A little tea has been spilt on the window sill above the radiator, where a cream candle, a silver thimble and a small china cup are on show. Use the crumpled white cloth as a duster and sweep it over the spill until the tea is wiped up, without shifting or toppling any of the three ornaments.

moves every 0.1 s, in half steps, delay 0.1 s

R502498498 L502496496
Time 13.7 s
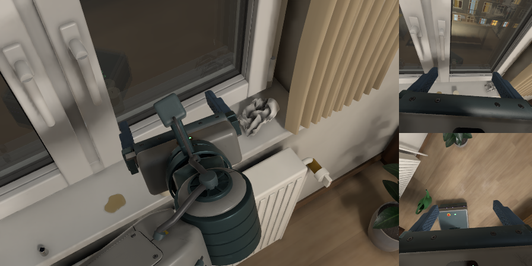C556 R691705333500600500597500476110e671684251 L489614337471543585593491536110e442583225

R502502498 L502502496
R502516498e500516502 L502516496e502514502
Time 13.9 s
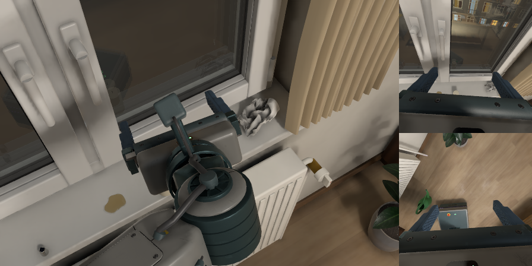C556 R691705333500600500597500476110e671684251 L489614337471543585593491536110e442583225

R502534496e500534502 L502534496e502534502
R500552496e500548500 L500550496e500550504
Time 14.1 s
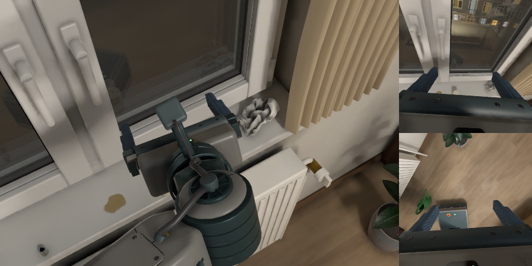C556 R691707333500600500597500476110e671685251 L490617337471543585593491536110e442584225

R500554498e500548500 L500554496e498552504
R500554498e500548500 L500552496e498552504
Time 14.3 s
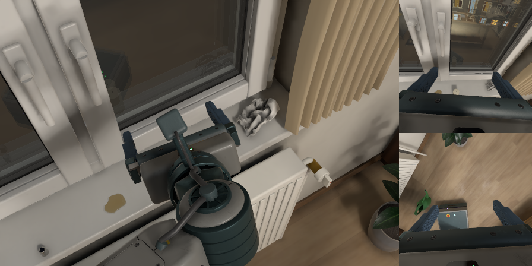C556 R691712333500600500597500476110e671689251 L489622337471543585593491536110e442589225

R502546498e500546502 L502546496e502542502
R502544498e500546502 L501542494e504540502
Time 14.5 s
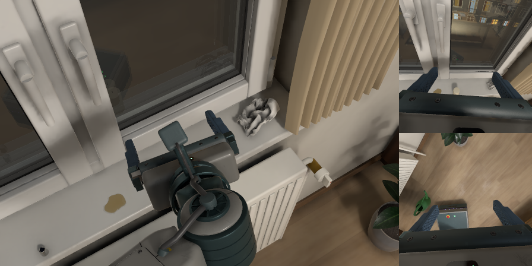C556 R690717333500600500597500476110e671694251 L489627337471543585593491536110e441595226

R502536498e501542506 L501536494e508530497
R502522496e501532506 L502522496e508514497
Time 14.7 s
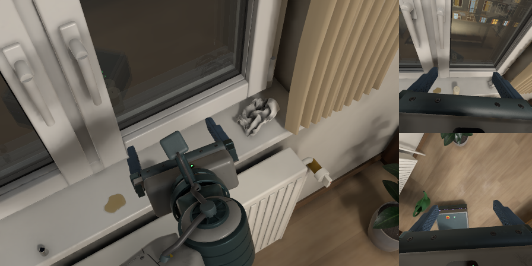C556 R690722333500600500597500476110e671698251 L489631337471543585593491536110e441599226

hold
R502498498
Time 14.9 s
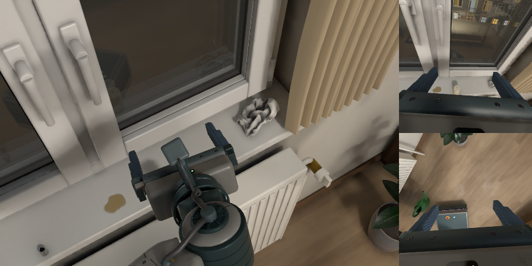C556 R690724333500600500597500476110e671702251 L489633337471543585593491536110e442602225

hold
hold
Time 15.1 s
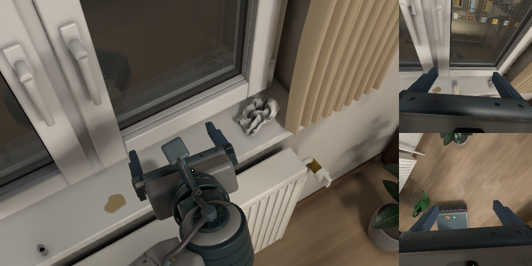C556 R691723333500600500597500476110e671703252 L489633337471543585593491536110e442602225

hold
L505510508504504502480
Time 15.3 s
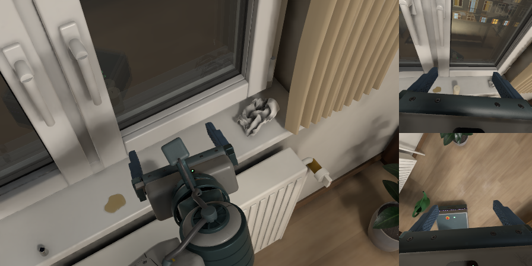C556 R691723333500600500597500476110e671702252 L489633337471543585593491536110e442601225

L510522523510510501500
L516538541514516501500
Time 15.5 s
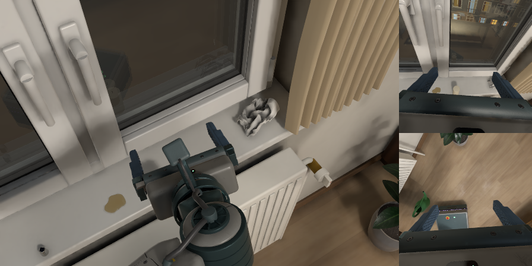C556 R691723333500600500597500476110e671702252 L490634338472542586593491535110e442602226

L516548555518520502500
L517556563522526502500
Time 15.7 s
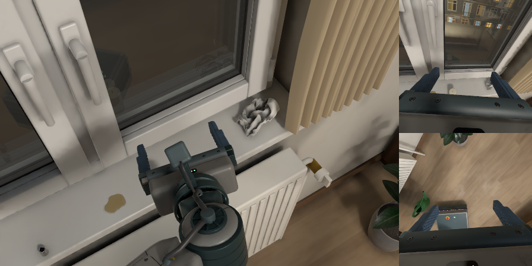C556 R691723333500600500597500476110e671703252 L491638342476537590595490529093e441606228

L515560565524530501500
L512562559524534499500
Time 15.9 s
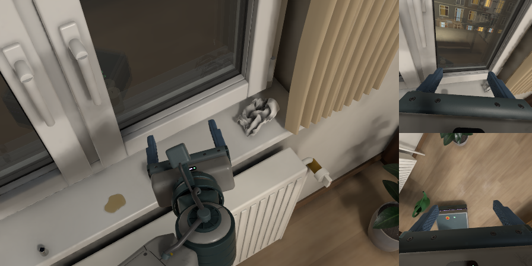C556 R691724333500600500597500476110e671702252 L493644349484531594597489521090e441609231

L510560553524536499500
L506558542522538498500
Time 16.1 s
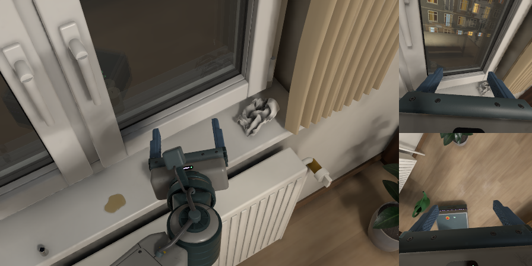C556 R691724333500600500597500476110e671703252 L494650355494524597599488510090e440616233

L505556532520540500500
L504552520516542500500
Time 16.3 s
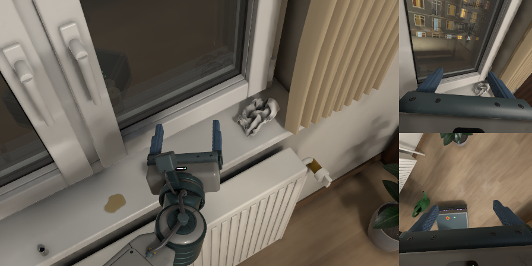C556 R690724333500600500597500476110e671703251 L494655359506517598599487497090e439622234

L505544510514544501500e488612479
L506538501512544501500e491612475
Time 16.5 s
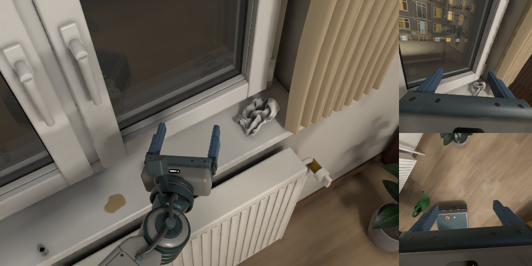C556 R691724333500600500597500476110e671703251 L495660362519512598598488483090e438629233

L506534495510540501500e498614478
L507538493505536506500
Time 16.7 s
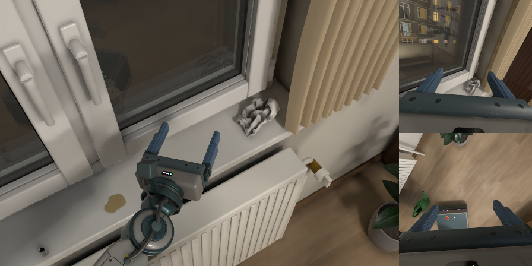C556 R690724333500600500597500476110e671703251 L495664362532508594594488469090e437640231

Re500494502 L512540499501530508500
L519544510497524508500
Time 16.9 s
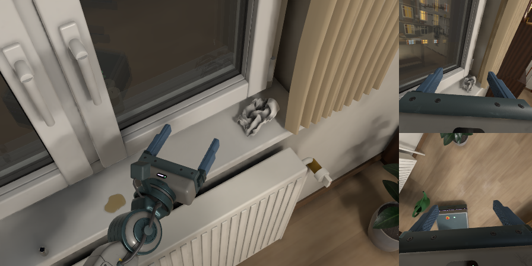C556 R690723333500600500597500476110e671702251 L496668362542508590591490459090e437650229

L523550524493518511500
L528550539489512513500
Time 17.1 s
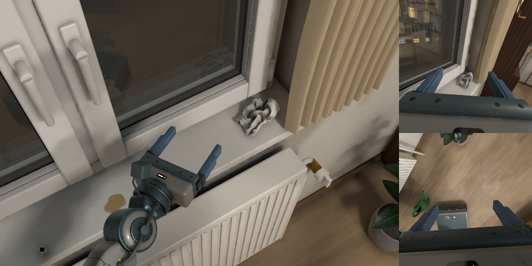C556 R690724333500600500597500476110e671702251 L498672363549510587587492452090e440664229

L533552549485508514500
L540552558484504516500
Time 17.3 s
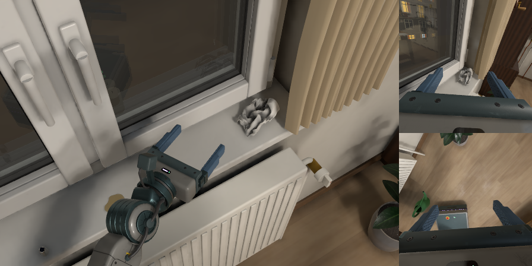C556 R690723333500600500597500476110e671702251 L500677368551515584586494449090e446678233

L547550561482502518500
L551552563482500518500
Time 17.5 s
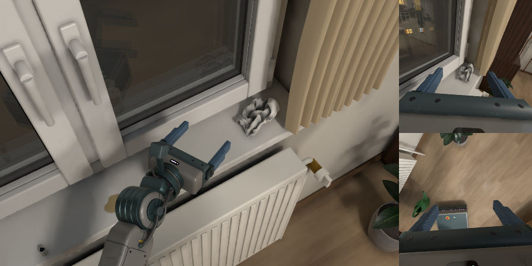C556 R690723333500600500597500476110e671702251 L504682373552522583585495448090e455689239

L553554563480500518500
L551556561480500520500
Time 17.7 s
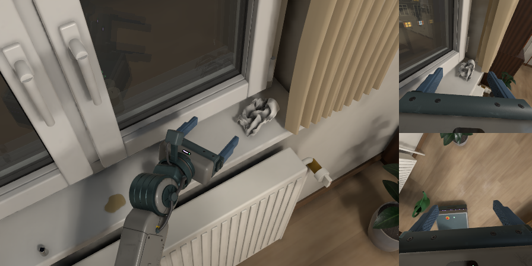C556 R691724333500600500597500476110e671703251 L508688380551530581585497448090e465697247

L550556559480500520500
L550558555480500518500
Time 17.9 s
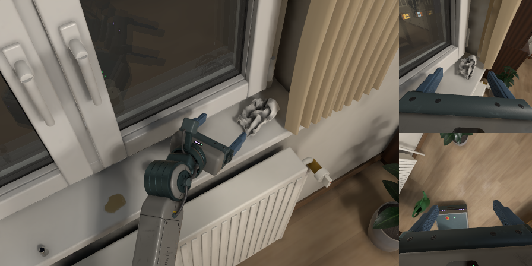C556 R691724333500600500597500476110e671703251 L513693386549538579585499448090e475701255

L548560553480502518500
L545560550480502516500
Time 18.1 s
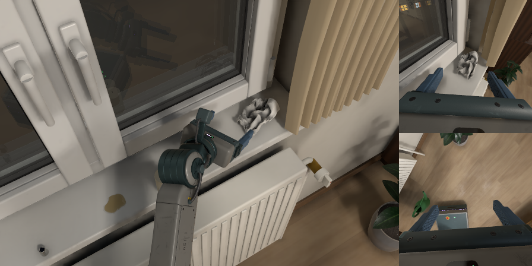C556 R691724333500600500597500476110e671703251 L517699391547546576585500448090e484703262

L541556546481502514500
L534550539485500510500
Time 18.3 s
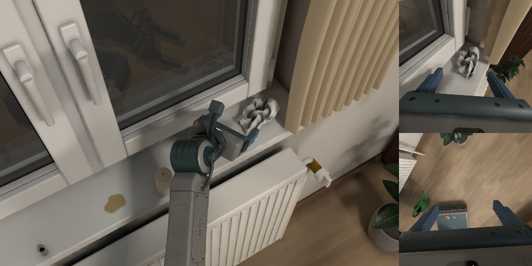C556 R691724333500600500597500476110e671703251 L521705396545553572585501447090e493703269

L527542531489500507500
L521534524490500505500
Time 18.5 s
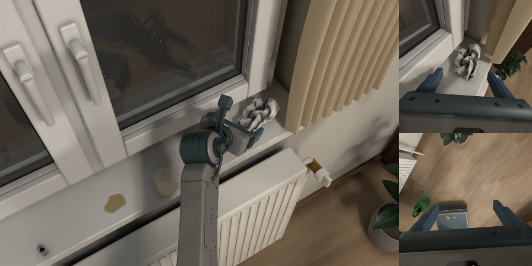C556 R691724333500600500597500476110e671703251 L524710400544558569584501446090e499702273

L516524516492498503500
L511514509
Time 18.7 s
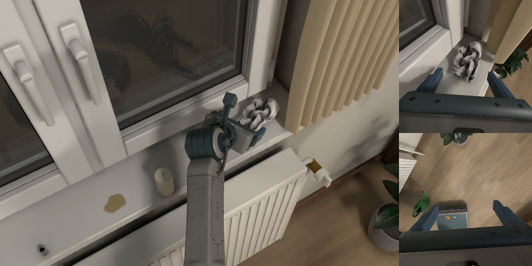C556 R691724333500600500597500476110e671703251 L526713402543560567584500446090e503701276

hold
L502498498500500502500
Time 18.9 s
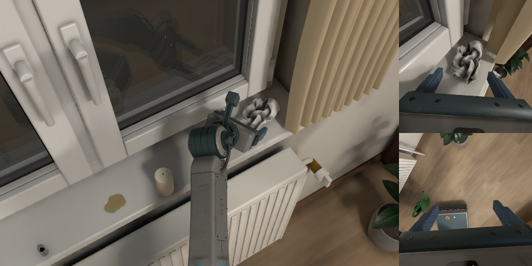C556 R691724333500600500597500476110e671703251 L527715403542561567585500447090e505701278

hold
hold
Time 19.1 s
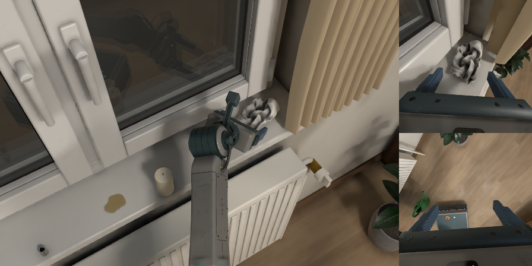C556 R691724333500600500597500476110e671703251 L527715403542561567585500447090e506701278

hold
hold
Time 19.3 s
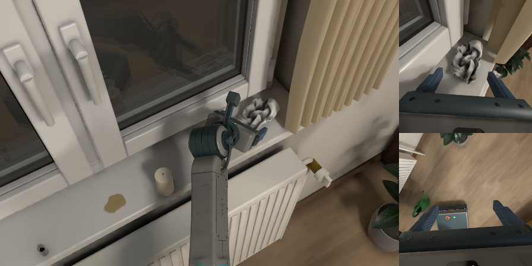C556 R691724333500600500597500476110e671703251 L527715403542562567585500447090e506701278

L502494496
L502492496
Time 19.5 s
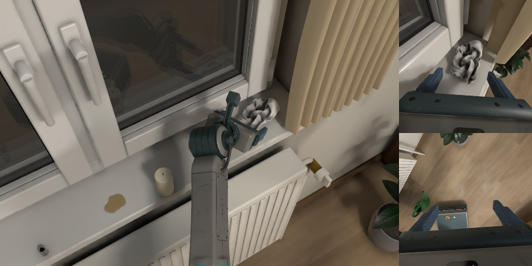C556 R691724333500600500597500476110e671703251 L527715403542562567585500447090e506701278

hold
hold
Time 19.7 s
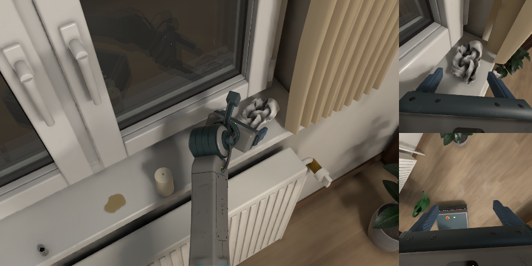C556 R691724333500600500597500476110e671703251 L527715403542562567585500447090e506701278

hold
L513504505502500498500
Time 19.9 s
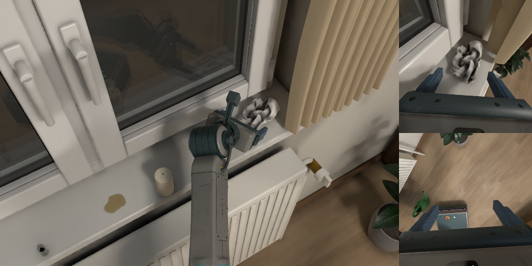C556 R691724333500600500597500476110e671703251 L527714403542562567585500447090e505701278

L522514516
L533524525504502498500
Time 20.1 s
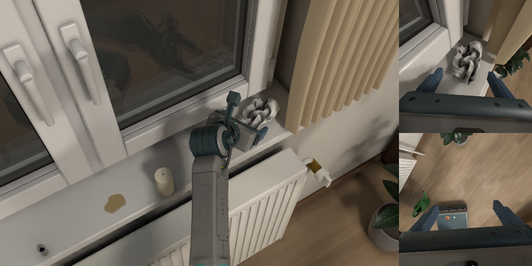C556 R690723333500600500597500476110e671703251 L528715404542561567585500447090e506701278

L533526529504502498500
L529524525
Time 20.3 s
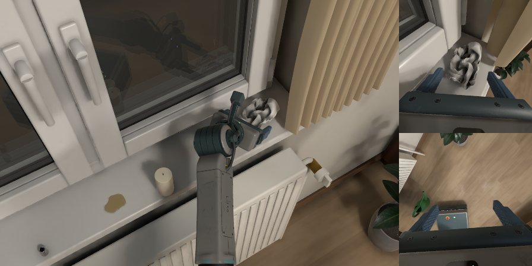C556 R691724333500600500597500476110e671703251 L531718407543560567584500446090e509700279

L520518522502500498500
L516514518
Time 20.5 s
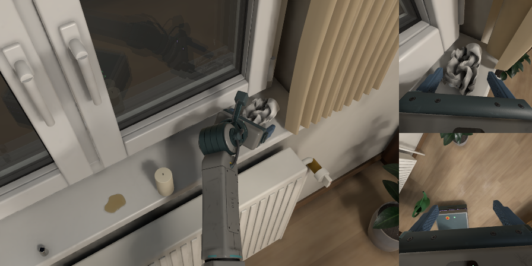C556 R691724334500600500597500476110e671703251 L533721409544559567584500446090e512699281

L514514517
L516518514
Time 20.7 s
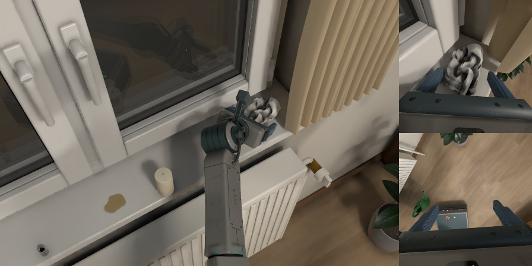C556 R691723333500600500597500476110e671703251 L534722411544559568584500446090e513697283

L514518515
L511514511
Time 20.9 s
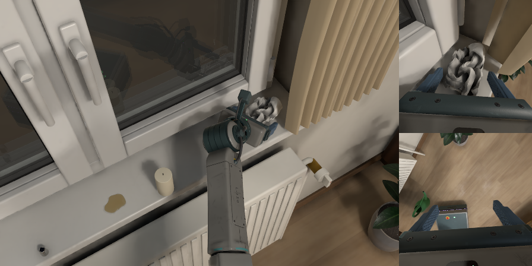C556 R690723333500600500597500476110e671703251 L536723413544559568584500446090e515696284

hold
L502494498
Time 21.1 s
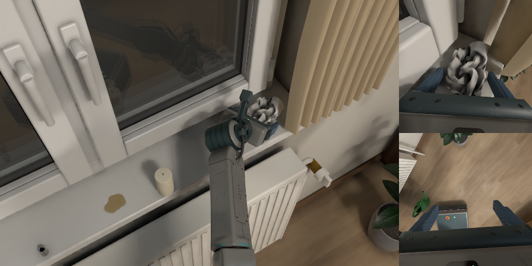C556 R691724334500600500597500476110e671703251 L537725414544559568584499446090e517695286

hold
hold
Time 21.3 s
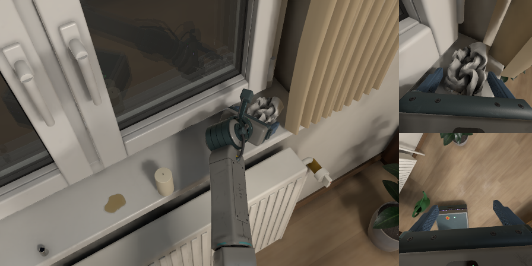C556 R691724333500600500597500476110e671703251 L537725414544559568584499446090e517694286

hold
hold
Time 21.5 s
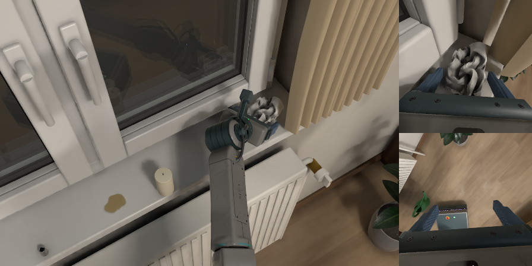C556 R691723333500600500597500476110e671703251 L536725414544559568584499446090e517694286

L502496498500500500496
hold
